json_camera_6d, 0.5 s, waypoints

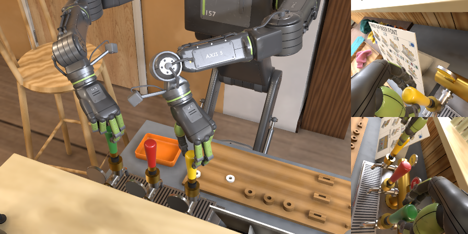R -163 37 1088, 3 76 65, 65 48 -59, 26, tips 17 26 124, 24 67 125, 6 67 126, -10 43 56, -22 42 51. L 37 94 1016, 2 76 65, -66 -48 58, 26, tips 14 -26 124, 24 -67 125, 6 -67 125, -10 -43 56, -22 -42 51. Base. Camera 985, -2 -76 -65
{"right": {"position": [-0.163, 0.037, 1.088], "rotation": [0.762, -0.436, 0.478, 0.647, 0.484, -0.589], "gripper": 0.026, "thumb": [0.017, 0.026, 0.124], "index": [0.024, 0.067, 0.125], "middle": [0.006, 0.067, 0.126], "ring": [-0.010, 0.043, 0.056], "little": [-0.022, 0.042, 0.051]}, "left": {"position": [0.037, 0.094, 1.016], "rotation": [-0.755, 0.434, -0.492, -0.655, -0.482, 0.582], "gripper": 0.026, "thumb": [0.014, -0.026, 0.124], "index": [0.024, -0.067, 0.125], "middle": [0.006, -0.067, 0.125], "ring": [-0.010, -0.043, 0.056], "little": [-0.022, -0.042, 0.051]}, "base": [0.000, 0.000, 0.000]}

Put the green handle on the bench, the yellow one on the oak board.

{"right": {"position": [-0.163, 0.037, 1.089], "rotation": [0.988, -0.114, 0.103, 0.152, 0.644, -0.750], "gripper": 0.035, "thumb": [0.015, 0.021, 0.124], "index": [0.024, 0.071, 0.125], "middle": [0.006, 0.072, 0.126], "ring": [-0.010, 0.039, 0.062], "little": [-0.021, 0.039, 0.058]}, "left": {"position": [0.038, 0.094, 1.016], "rotation": [-0.987, 0.112, -0.114, -0.159, -0.640, 0.752], "gripper": 0.035, "thumb": [0.015, -0.021, 0.124], "index": [0.024, -0.072, 0.125], "middle": [0.007, -0.071, 0.125], "ring": [-0.010, -0.039, 0.062], "little": [-0.021, -0.039, 0.057]}, "base": [0.000, 0.000, 0.000]}
